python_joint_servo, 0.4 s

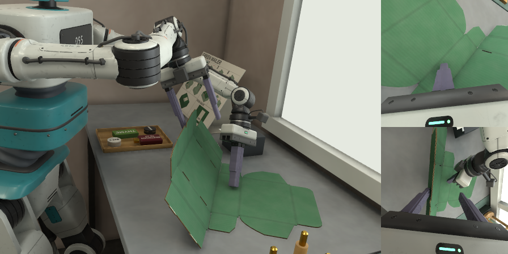R joints 94 4 -84 96 70 -98 3, 475 47 202, 42 -3 -91, 91 -6 42, 90. L joints 78 18 -94 51 112 -63 -14, 593 44 18, -1 -48 -88, -63 -68 38, 0. Torso joints 355. Base. Camera 515 -913 536, -6 93 -35, 99 10 8
right.servo_j([1.638, 0.076, -1.462, 1.675, 1.216, -1.709, 0.052])
right.gripper.move(0.090)
left.servo_j([1.357, 0.310, -1.642, 0.897, 1.961, -1.093, -0.240])
left.gripper.move(0.000)
torso.move(0.355)
base.move(0.000, 0.000, 0.000)

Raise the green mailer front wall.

right.servo_j([1.507, 0.039, -1.592, 1.918, 1.097, -1.724, 0.348])
left.servo_j([1.332, 0.292, -1.650, 0.869, 1.962, -1.099, -0.256])
torso.move(0.359)
